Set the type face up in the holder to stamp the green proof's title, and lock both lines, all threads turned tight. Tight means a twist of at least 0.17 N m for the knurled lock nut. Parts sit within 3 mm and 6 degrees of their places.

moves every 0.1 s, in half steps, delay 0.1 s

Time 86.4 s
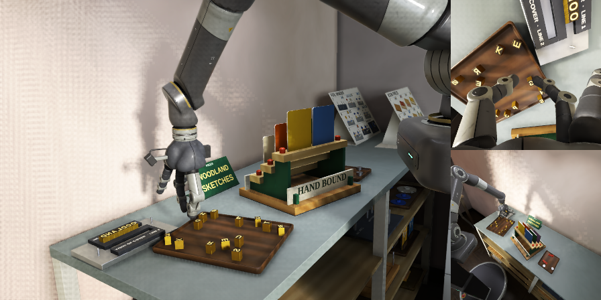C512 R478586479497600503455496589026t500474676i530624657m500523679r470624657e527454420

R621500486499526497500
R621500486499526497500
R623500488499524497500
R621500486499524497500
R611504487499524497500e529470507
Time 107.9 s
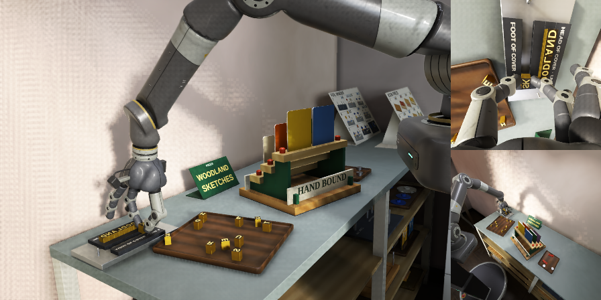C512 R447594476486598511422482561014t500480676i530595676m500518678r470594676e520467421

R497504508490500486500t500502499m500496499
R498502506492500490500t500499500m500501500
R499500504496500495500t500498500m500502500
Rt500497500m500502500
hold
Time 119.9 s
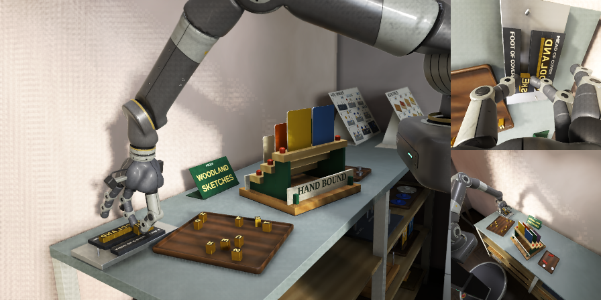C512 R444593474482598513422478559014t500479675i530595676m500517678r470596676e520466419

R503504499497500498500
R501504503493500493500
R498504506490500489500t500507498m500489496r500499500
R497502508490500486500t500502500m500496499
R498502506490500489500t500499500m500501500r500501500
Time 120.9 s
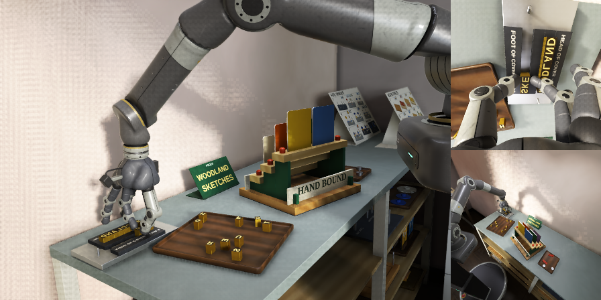C512 R444594475493600504421492560018t500477675i530595676m500519678r470596676e518472426

R500498500t500497500m500502500
R500486500
R502474501t500499500i500509496m500503500r500508496
R509464501i500517491r500516491
R522464500501498498500t500499500i500520488m500502500r500517490
R548476503501496498500i500519487r500515490
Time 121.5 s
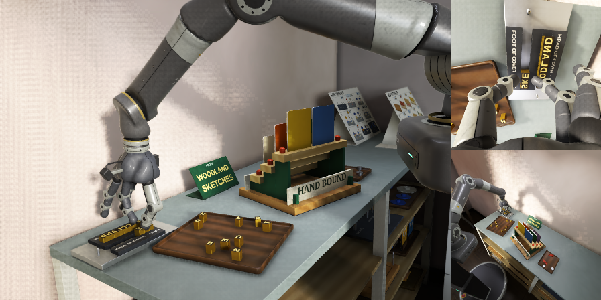C512 R445590475492600504421492560023t500475675i530603673m500522678r470603673e519468425

R576490505498494499500i500513490r500512491
R600496504498492499500i500509493r500510491
R615498506499492497500i500505496r500508493e539436502
R621500505498492496500e541440508
R623500506498492496500i500501499
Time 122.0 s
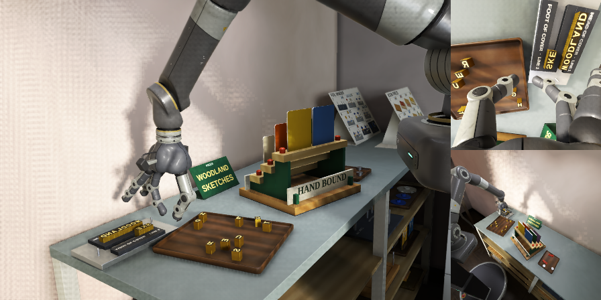C512 R467586476493600504417492555025t500474676i530624658m500523678r470622659e528452425

R622500508501492496500
R624500508499490494500
R623500506498490496500i500502498
R620502507499492497500
R609506505501494496500
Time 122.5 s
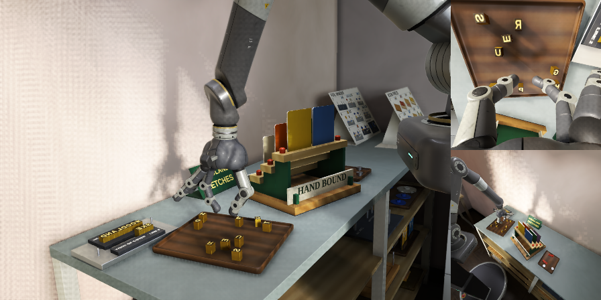C512 R501586477495600502412494548025t500474676i530623659m500523678r470625657e541436432

R595510505499494494500
R567516503498496496500i500503497
R537520503498498499500
R516518501
R504514501
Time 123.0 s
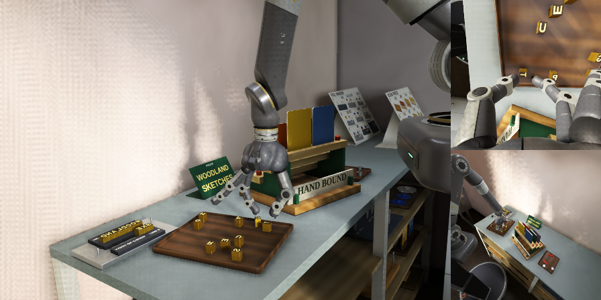C512 R524589479496600501410496543025t500474676i530623659m500523678r470625657e549431442

R500510500
hold
hold
hold
R498506499
R498514499
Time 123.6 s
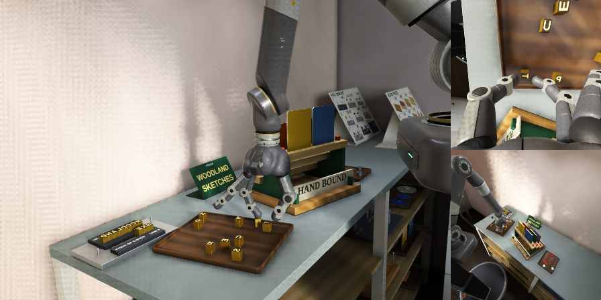C512 R524592479497600501410496543025t500474676i530622659m500523678r470625657e548433444

R498522499
R500526500t500503500i500502498m500496500
R500520500t500504500m500495500
R500510500t500504500
Rt500504500i500503497m500495500
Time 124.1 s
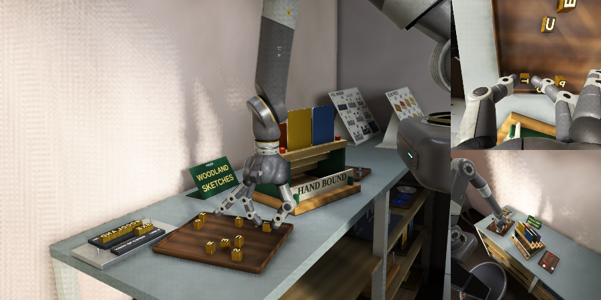C512 R524597479497600501410496543021t500476676i530622660m500520678r470625657e546436447

R500500500t500504500m500495500
Rt500501500i500503497m500497499
Rt500504498i500501499m500492496r500495504
R500498500t500508497i500497503m500487494r500493506
R500486500i500493505m500487494r500493506
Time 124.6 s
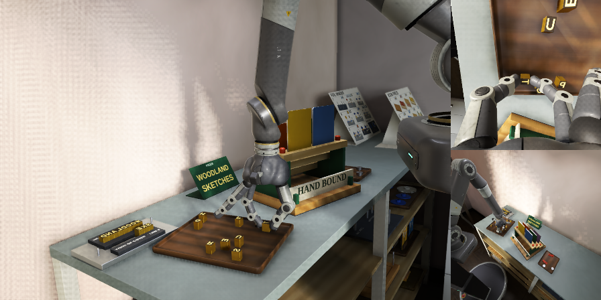C512 R524597478497600501410496543015t500478676i530620661m500517678r470622659e546436447

R500470500t500509497i500492506m500487495r500492506
R497454498i500492506r500492506e513474458
R487448498i500492505r500492506e514474449
R458460494502502501500t500509497i500493504r500492505
R430478494502506501500i500496502r500492505
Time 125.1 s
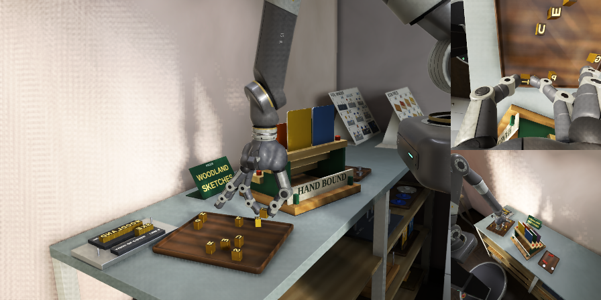C512 R521587478496600502410496544014t500479675i530608670m500517677r470611668e549431440

R401492490502508504500i500494503r500492505
R382500487504508505500i500493504r500492505
R375500487504510505500
R373500486503510507500i500495502
R375500487503508507500
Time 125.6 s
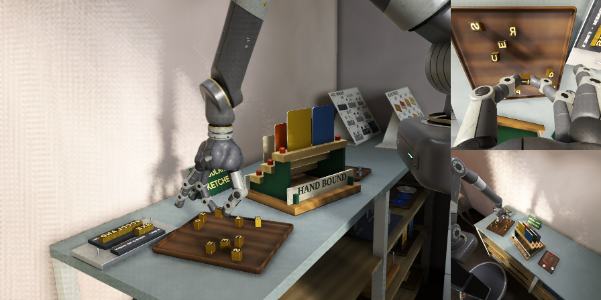C512 R491585475493600505414492551014t500479675i530599675m500517677r470600675e539438428

R375500487503508507500
R375500487504510508500i500497501e454560465
R375500487504510508500
R382502487503508507500
R394504490503508507500
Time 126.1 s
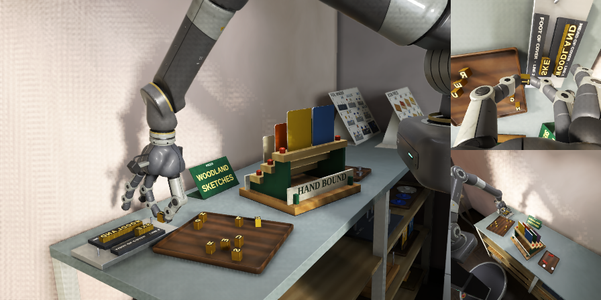C512 R453586471489599509420486558014t500479675i530595676m500517677r470599675e524458418

R424510495504506505500
R454514496502504504500
R481514500
R494510501
R501506503
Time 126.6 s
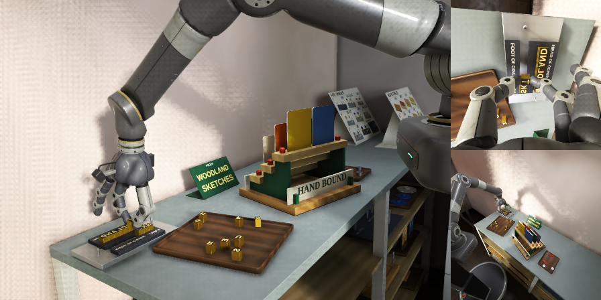C512 R441589470487599511423483561014t500479675i530595676m500517677r470599675e520467418

R502502501
hold
R500500500
hold
hold
R500506500500498500500
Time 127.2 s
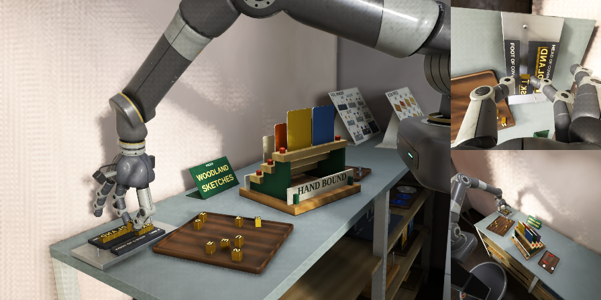C512 R441590470487599511423483561014t500479675i530595676m500517677r470599675e520467418

R499512502
R501514503501498498500
R502514501
R502512501500500500500
R502510501
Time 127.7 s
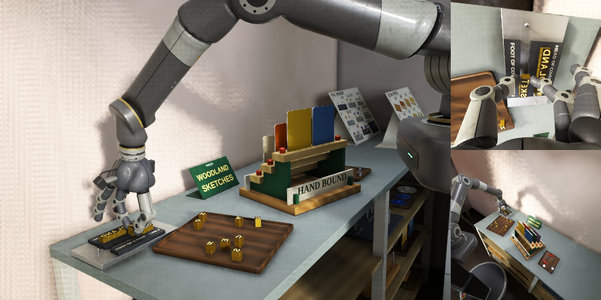C512 R441593470487599511422483560014t500479675i530595676m500517677r470599675e519469418

R502506501498500499500
R503504499498500496500
R501502503494500491500
R498504506489500488500t500507498m500491497
R497504508489500488500t500502499m500497499
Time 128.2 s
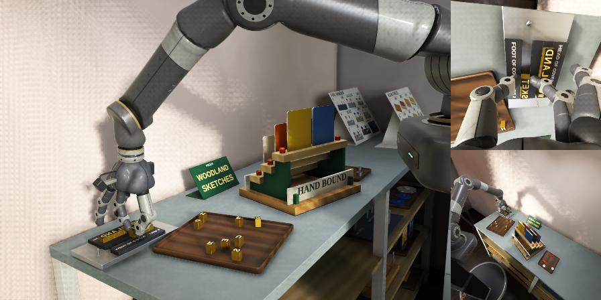C512 R442594471492599507421489560014t500479675i530594676m500517677r470599675e518472420

R498500506492500490500t500499500m500501500
Rt500497500m500502500
R499500502498500499500
hold
hold
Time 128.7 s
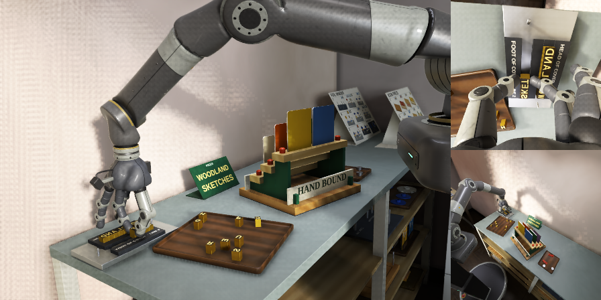C512 R441595472498600502421497561018t500476676i530594676m500518677r470599675e516477426

R500484500t500499500m500504500
R502468501
R513462502500504500500i500509496m500504500r500507496
R532466506501510498500i500519490r500514491
R563478513501522498500i500520489m500502501r500515490e519452479
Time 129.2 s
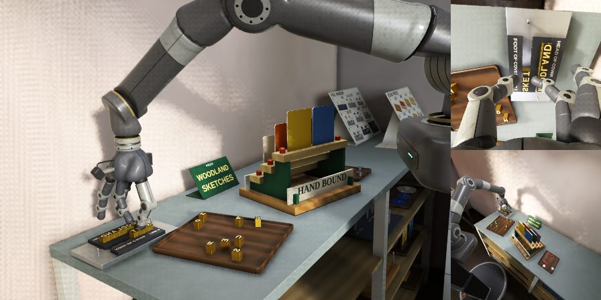C512 R443588472498600502422497563023t500475676i530599674m500522677r470602673e518473425

R595492519500532500500i500516489r500515490e525442476
R617498522500540500500i500512491r500513490e529438481
R627498526498542499500i500509492r500510492e532440488
R631500526498544499500
R631500526500544500500i500502498
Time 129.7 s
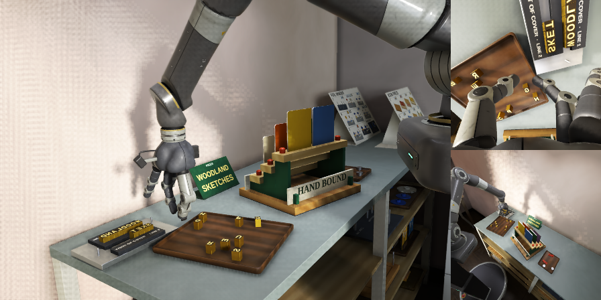C512 R472586478498600503448497585025t500475676i530622660m500523678r470623659e525457420

R631500526501544498500i500505496
R631502526499544497500i500505496r500501499
R627504526499542497500i500504496
R616506524499538497500i500501499e516478515
R589514518501530498500i500502498e506492516
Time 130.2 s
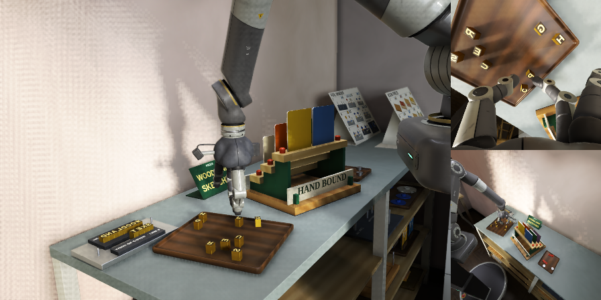C512 R508587485499600503487497599025t500475676i530623658m500523678r470625657e534444423

R554520512501520498500e499502516
R526520505i500503497e494510513
R508516503500502500500e493510507
R500510500
R500506500
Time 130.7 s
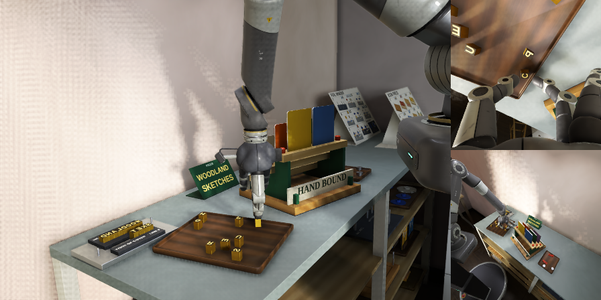C512 R519591487499600504500496600025t500475676i530623659m500523678r470625657e534443427

hold
hold
hold
R498506499
R498514499
R500522500
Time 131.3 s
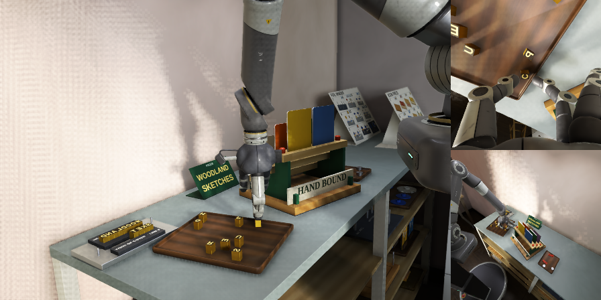C512 R519593487500600504499496600025t500475676i530622659m500523678r470625657e533445427

R500524500t500504500i500502498m500496500
R500518500t500505500m500495500
R500510500m500495500
R500504500500500500500t500505500i500503497m500495500
Rt500501500m500498500
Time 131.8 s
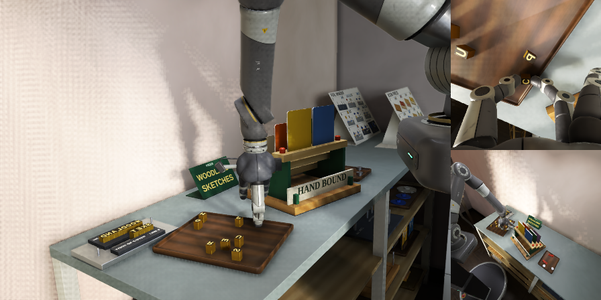C512 R519597487500600504499496600018t500479676i530621660m500520678r470625657e532447429

Rt500503498i500502498m500493497r500497502
Rt500507497i500498501m500488495r500493506
R500498500t500509497i500494504m500485494r500493506
R500486500t500509497i500493505r500492506
R500470500t500509497i500495503r500492506
